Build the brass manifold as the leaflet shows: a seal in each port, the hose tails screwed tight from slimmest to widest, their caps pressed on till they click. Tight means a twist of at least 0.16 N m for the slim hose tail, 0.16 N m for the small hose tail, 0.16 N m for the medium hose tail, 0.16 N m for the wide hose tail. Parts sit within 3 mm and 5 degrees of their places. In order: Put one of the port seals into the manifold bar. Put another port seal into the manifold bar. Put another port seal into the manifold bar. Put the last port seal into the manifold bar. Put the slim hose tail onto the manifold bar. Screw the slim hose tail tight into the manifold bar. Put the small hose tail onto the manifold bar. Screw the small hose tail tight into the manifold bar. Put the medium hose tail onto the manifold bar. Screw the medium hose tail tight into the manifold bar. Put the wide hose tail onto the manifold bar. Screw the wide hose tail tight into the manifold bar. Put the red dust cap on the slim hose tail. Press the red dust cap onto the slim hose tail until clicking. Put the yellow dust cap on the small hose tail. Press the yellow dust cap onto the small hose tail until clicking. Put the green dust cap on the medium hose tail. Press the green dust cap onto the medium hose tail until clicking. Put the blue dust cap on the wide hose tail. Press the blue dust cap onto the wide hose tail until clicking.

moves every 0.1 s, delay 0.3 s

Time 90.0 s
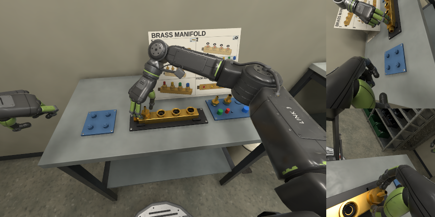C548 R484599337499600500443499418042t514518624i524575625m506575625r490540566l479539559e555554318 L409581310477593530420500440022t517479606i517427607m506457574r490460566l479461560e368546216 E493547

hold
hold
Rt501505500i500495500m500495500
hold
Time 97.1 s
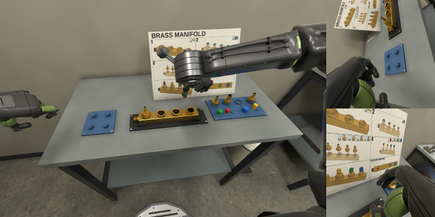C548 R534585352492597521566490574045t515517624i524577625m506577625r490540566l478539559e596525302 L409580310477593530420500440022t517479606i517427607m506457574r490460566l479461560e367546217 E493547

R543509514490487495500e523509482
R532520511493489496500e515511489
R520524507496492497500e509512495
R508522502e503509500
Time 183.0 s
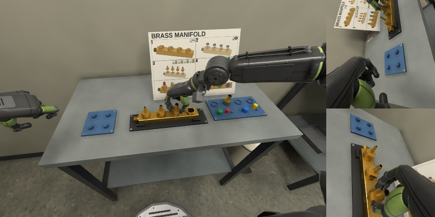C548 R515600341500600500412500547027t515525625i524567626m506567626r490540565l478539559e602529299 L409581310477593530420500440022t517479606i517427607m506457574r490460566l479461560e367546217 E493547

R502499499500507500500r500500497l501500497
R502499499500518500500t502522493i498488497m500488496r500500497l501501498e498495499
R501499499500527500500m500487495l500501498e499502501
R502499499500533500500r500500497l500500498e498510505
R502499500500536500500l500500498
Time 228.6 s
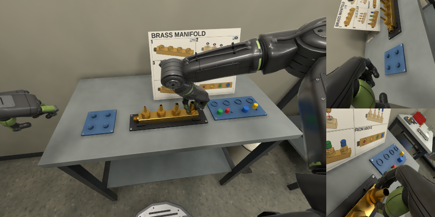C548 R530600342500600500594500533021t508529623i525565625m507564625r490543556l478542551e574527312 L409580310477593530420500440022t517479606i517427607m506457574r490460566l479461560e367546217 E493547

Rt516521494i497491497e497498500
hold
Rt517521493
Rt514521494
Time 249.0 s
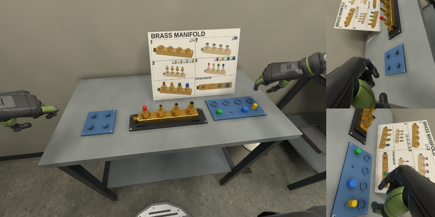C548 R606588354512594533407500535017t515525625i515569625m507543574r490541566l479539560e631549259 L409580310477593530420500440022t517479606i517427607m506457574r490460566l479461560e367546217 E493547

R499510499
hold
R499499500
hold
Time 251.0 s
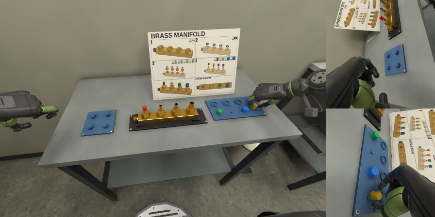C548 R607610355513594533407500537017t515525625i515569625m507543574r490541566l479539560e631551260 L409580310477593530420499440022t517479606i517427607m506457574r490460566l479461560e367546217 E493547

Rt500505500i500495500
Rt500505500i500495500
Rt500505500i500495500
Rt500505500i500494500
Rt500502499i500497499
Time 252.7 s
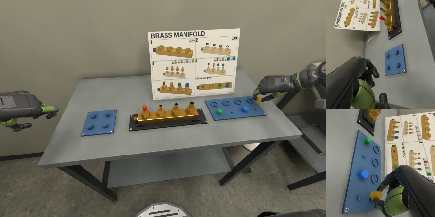C548 R606595355513594533407500536004t515533624i516561625m507543567r490541559l479540554e631550259 L409580310477593530420499440022t517479606i517427607m506457574r490460566l479461560e367546217 E493547

R448490491500498500500
R448496491499498500500m500502499r500501499l500501499
R447499491499498500500e495492513
R447499491500498500500e494489515
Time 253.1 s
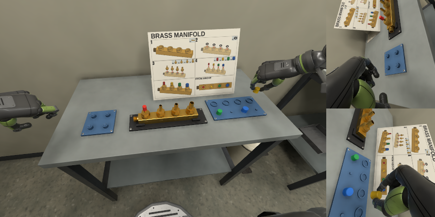C548 R590583353512593533406500534004t515533624i516561625m507543563r490542557l478541552e630548262 L409580310477593530420499440022t517479606i517427607m506457574r490460566l479461560e367546217 E493547

R448498491
R448499491500498501500
R447499491500498501500
R448500491500498501500
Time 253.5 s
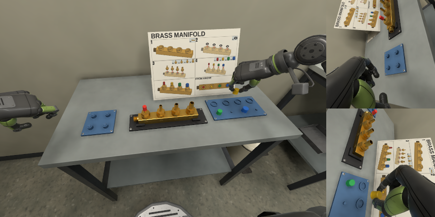C548 R567582349512594533405501531005t515533624i516561625m507545562r490542556l478542551e628544269 L409580310477593530420499440022t517479606i517427607m506457574r490460566l479461560e367546217 E493547

R448500491500498501500e480484529
R448500491500498500500
R448499491500498500500
R448500491
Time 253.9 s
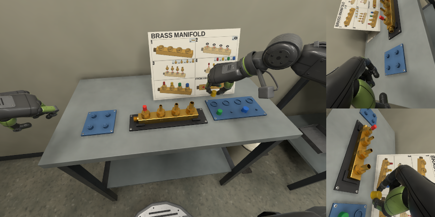C548 R544582346510594533404500528005t515533624i516561625m507545562r490542556l478542551e621539280 L409580310477593530420499440022t517479606i517427607m506457574r490460566l479461560e367546217 E493547

R448500491500498501500
R450501491e464487529
R453501492500498501500e464486525
R460501493
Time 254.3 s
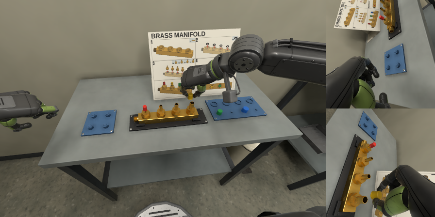C548 R521583342510594533403501526005t515533624i516561625m507545562r490542556l478542551e608533295 L409581310477593530420499440022t517479606i517427607m506457574r490460566l479461560e367546217 E493547

R471504494
R484505496501499500500
R494502498
R499500498
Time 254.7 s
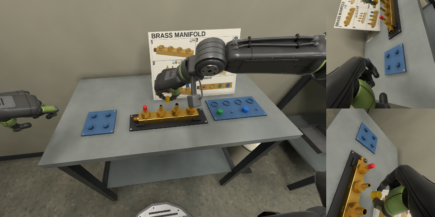C548 R502584339508594533403501524005t515533624i516561625m507545562r490542556l478542551e595529304 L409581310477593530420499440022t517479606i517427607m506457574r490460566l479461560e367546217 E493547

R501499499500500501500
hold
R501500499
R502505499
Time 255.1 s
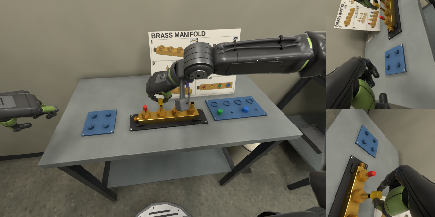C548 R499585339508594533403500523005t515533624i516561625m507545562r490542556l478542551e593529305 L409580310477593530420500440022t517479606i517427607m506457574r490460566l479461560e367546217 E493547

R503510499
R503512499
R502511499t502511497i501490497r500501499
R501509499
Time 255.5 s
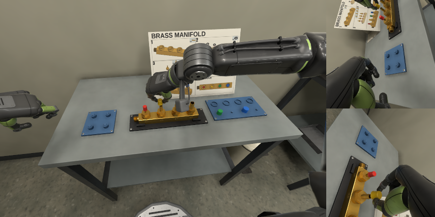C548 R499587339508594533403500523005t515533624i516561625m507545562r490542556l478542551e593530305 L409581310477593530420500440022t517479606i517427607m506457574r490460566l479461560e367546217 E493547

R501507499
hold
hold
hold
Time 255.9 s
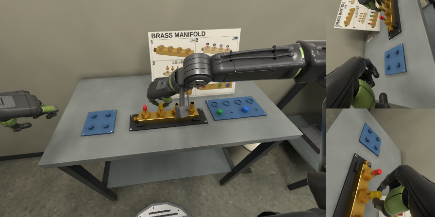C548 R499592339508594533403500523005t516533624i516561625m507545562r490543556l478542551e593533306 L409581310477593530420500440022t517479606i517427607m506457574r490460566l479461560e367546217 E493547

hold
hold
R502499498
hold
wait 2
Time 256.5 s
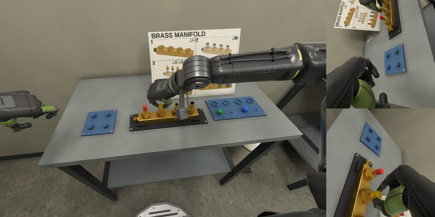C548 R499592339508594533403500523005t516533624i515561625m507545562r490543556l478542551e593533306 L409581310477593530420500440022t517479606i517427607m506457574r490460566l479461560e367546217 E493547

Rt501505499i501494499
Rt501500500i500499500
Rt500498500i500502500
Rt500496500i500504500
Rt500496500
Rm500500501r500499501l500500501
Rt500498500i500501500m500499505r500498504l500499504
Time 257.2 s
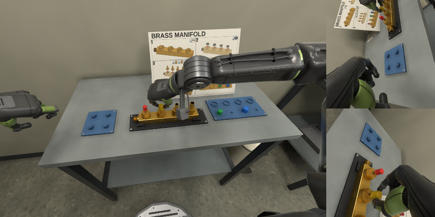C548 R499592338508594533403500523009t516531624i515564626m507545563r490543556l478542551e593533306 L409580310477593530420500440022t517479606i517427607m506457574r490460566l479461560e367546217 E493547

Ri500501500m499498507l500499503
Rt500499500m499497505r500498507l501498505
Rm500500502r500499505l501500503
R501496499m500500502r500500504l500500503
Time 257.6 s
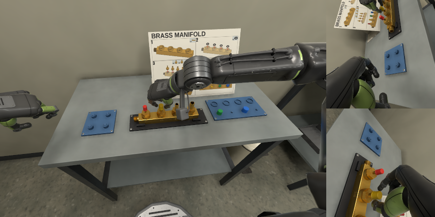C548 R499592338508594533403500523012t515528624i515566626m507544567r490541559l478541554e593533306 L409581310477593530420500440022t517479606i517427607m506457574r490460566l479461560e367546217 E493547

R501491499m500500502r500500502l500500502
R502487499m500500502r500500502
R504486499m500500502
R507488498m500500502l501500501e505491494
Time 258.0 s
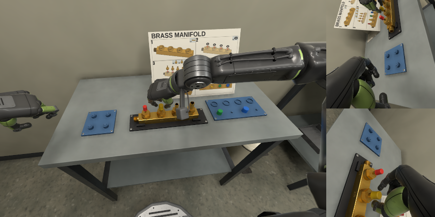C548 R499591338508594533403500523013t515527624i515567626m506543570r490540564l478540558e593532306 L409581310477593530420500440022t517479606i517427607m506457574r490460566l479461560e367546217 E493547

R511493496m500500502
R512499496m500500502
R510504497m500501502l500499501
R506506498
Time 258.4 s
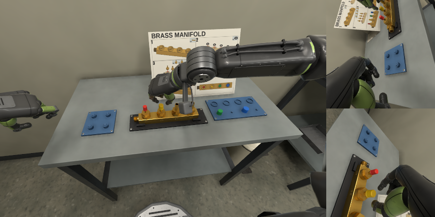C548 R502586338508594534403500523013t515527624i515567626m507543572r490540566l479540559e596529303 L409581310477593530420500440022t517479606i517427607m506457574r490460566l479461560e367546217 E493547

R503506499
R501506499
R501508499
R502511499i500501500
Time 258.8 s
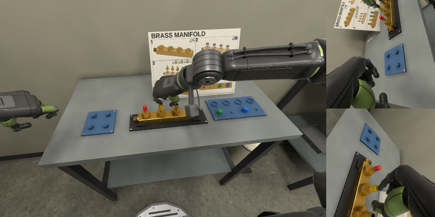C548 R504588337508594534403500523013t515527624i515567626m507544574r490540566l479539560e598531302 L409580310477593530420500440022t517479606i517427607m506457574r490460566l479461560e367546217 E493547

R503512500
R503512500i500502500
hold
Ri500503501
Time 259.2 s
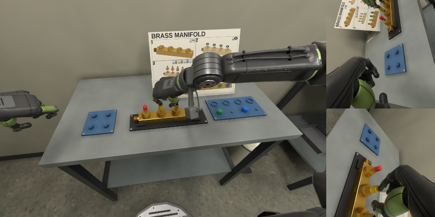C548 R504589338506593535403498523012t515527624i515566625m507544574r490540566l479539560e598532303 L409580310477593530420500440022t517479606i517427607m506457574r490460566l479461560e367546217 E493547

hold
Ri500503502
R504505499498501498500t500496500i500508502
R506495500498502497500i500509502
R517488503498504498500
R534484506500507499500i500503500
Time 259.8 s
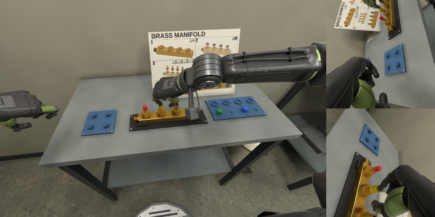C548 R504589337506594535403498523014t515526624i515567625m507544574r490540566l479539560e599532303 L409580310477593530420500440022t517479606i517427607m506457574r490460566l479461560e367546217 E493547

R550487506500509499500i500498499e536501471
R556492506500509500500i500497499e537506467
R556496507500509500500e535511466
R556499508500509499500i500498500e531514466
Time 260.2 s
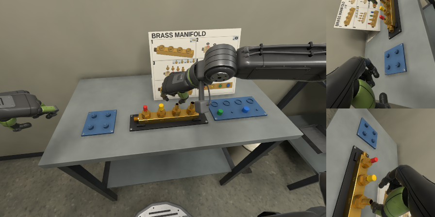C548 R517584339511594533405500532020t515523624i515573626m507544574r490540566l479539560e608531294 L409581310477593530420500440022t517479606i517427607m506457574r490460566l479461560e367546217 E493547

R555500508500508499500i500499500e527515466
R555500508500508500500
R554505508500508500500
R553511508500508499500
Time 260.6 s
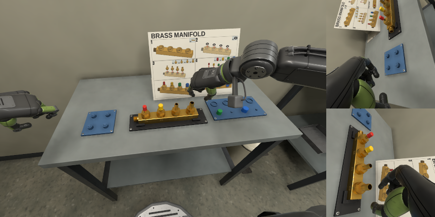C548 R541583342515594531410500544019t515523624i515571625m507544574r490540566l479539560e621537280 L409580310477593530420500440022t517479606i517427607m506457574r490460566l479461560e367546217 E493547

R540522506500507499500
R519534503
R504536501
R499528500
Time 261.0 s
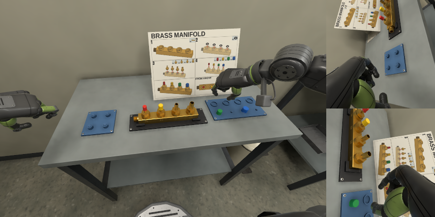C548 R563589345519594529416500554019t515523624i515571625m507544574r490540566l479539560e628545267 L409580310477593530420500440022t517479606i517427607m506457574r490460566l479461560e367546217 E493547

R499516500
R499506499
hold
hold
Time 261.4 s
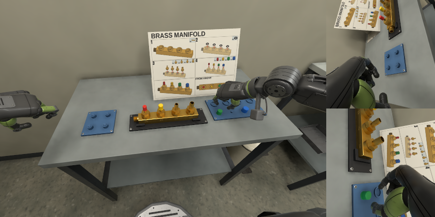C548 R564601346519594529416500554019t515523624i515571625m507544574r490540566l479539560e629548267 L409580310477593530420500440022t517479606i517427607m506457574r490460566l479461560e367546217 E493547

R501499500500501500500
hold
hold
R500508501
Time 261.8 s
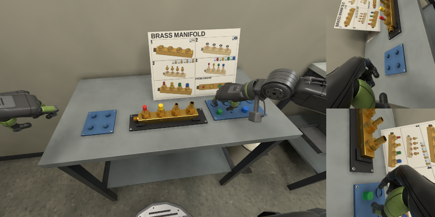C548 R564601346520594529416500555019t515523624i515571625m507544574r490540566l479539560e629548267 L409580310477593530420500440022t517479606i517427607m506457574r490460566l479461560e367546217 E493547

R501517502
R501519501
R501515500e499500502
R500508500e499499502
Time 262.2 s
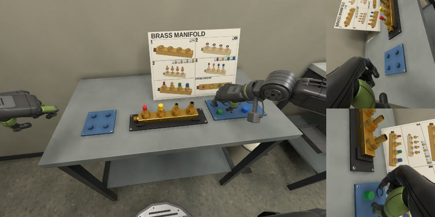C548 R564605346520594529417501555019t515523624i515571625m507544574r490540566l479539560e629549268 L409580310477593530420500440022t517479606i517427607m506457574r490460566l479461560e367546217 E493547

Re500497500
R500500499
hold
Rt500504500i500495500
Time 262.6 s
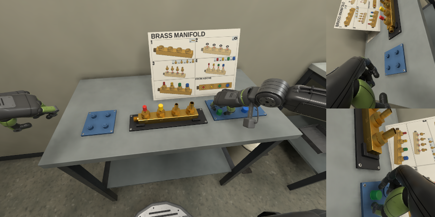C548 R564610346520594529417501555019t515523624i515571625m507544574r490540566l479539560e628548268 L409580310477593530420499440022t517479606i517427607m506457574r490460566l479461560e367546217 E493547

hold
Rt500504500i500495500
Rt500504500i500495500
Ri500495500
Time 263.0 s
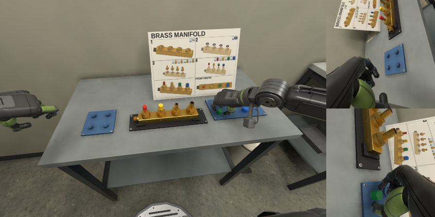C548 R564609346520594529417501555015t515526624i515567626m507544574r490540566l479539560e628548268 L409580310477593530420500440022t517479606i517427607m506457574r490460566l479461560e367546217 E493547

Rt499503500i500495500
Rt499500500i500498500
Rt501504499i501495498m500500499l500500499
Rt501509498i501491497m500500497r500500497l501500497
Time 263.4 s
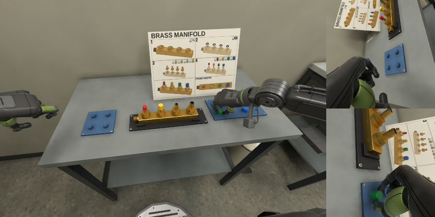C548 R564609346520594529417500555010t515529624i515563626m507544574r490540566l479539560e628548268 L409580310477593530420500440022t517479606i517427607m506457574r490460566l479461560e367546217 E493547

Rt502512497i502490497
R501498500m500500497r500500497l501501497
R501491500t501512497i501490497m500500497r500500497l501500497
R500482500500499500500i501489497m500500497
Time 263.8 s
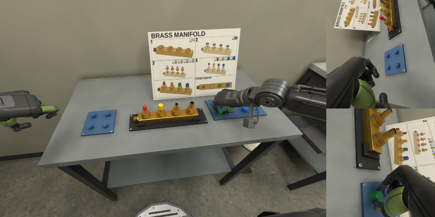C548 R564609346520594529417501555008t515529624i516561625m507544572r490540563l479539557e628548268 L409580310477593530420500440022t517479606i517427607m506457574r490460566l479461560e367546217 E493547

R500471499m500500497r500500497l500500498
R499461499500498500500m500500497r500500497l500500498
R492454498500496500500
R482454497500495500500t502511497m500500497r499501498l500501498
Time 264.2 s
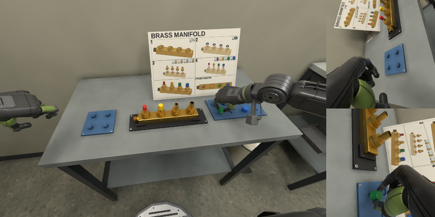C548 R564602346519594529416500554007t515530624i515561625m507544569r491540560l479539554e629547267 L409580310477593530420500440022t517479606i517427607m506457574r490460566l479461560e367546217 E493547

R468465495500493500500
R457480494499492500500m500500497
R451491494499491500500m500501498r500501499l500501499e482482530
R448497493500490500500e477480532
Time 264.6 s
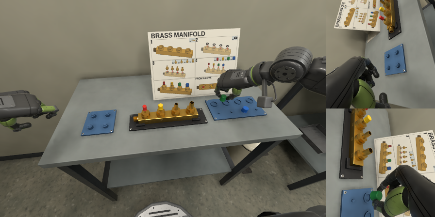C548 R556584345517594531412500548008t515530624i515561625m507544565r490541558l479540552e627542271 L409580310477593530420500440022t517479606i517427607m506457574r490460566l479461560e367546217 E493547

R448500493500491500500
R449501493500491501500m500500499r500501499l500501499
R454501493500491501500
R460502494500492501500
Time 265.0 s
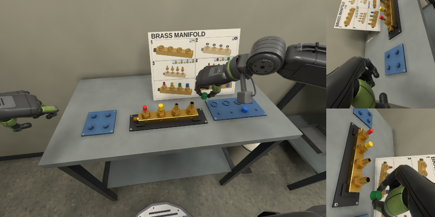C548 R534583343513594532406501535008t515530624i515561625m507545563r490541557l478541551e617535285 L409581310477593530420499440022t517479606i517427607m506457574r490460566l479461560e367546217 E493547

R471505495500494501500
R483505497500496501500e488497510
R494503498
hold
